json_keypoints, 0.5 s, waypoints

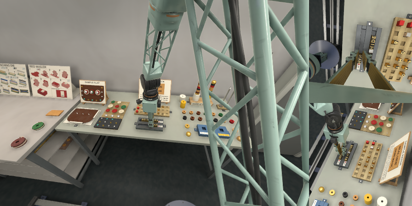R 553 296 50, 0 0 -100, 100 0 0, 16. Camera 64 219 660, 76 8 -65, 11 -99 0
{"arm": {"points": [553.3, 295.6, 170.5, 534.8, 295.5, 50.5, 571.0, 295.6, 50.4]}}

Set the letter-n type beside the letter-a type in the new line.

{"arm": {"points": [553.3, 295.3, 170.4, 529.6, 295.1, 50.4, 576.3, 295.2, 50.3]}}
